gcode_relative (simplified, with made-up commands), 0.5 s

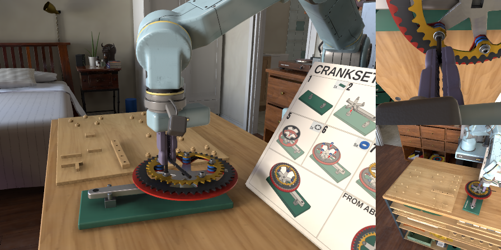R 672 218 943, -1 -1 -100, -99 -11 1, 4. Base. Camera 822 714 1156, -34 -89 -29, -93 35 1

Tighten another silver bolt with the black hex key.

G91 G1 X3.8 Y-3.8 Z-0.4 A-0.1 B0.0 C-52.9 S0.0
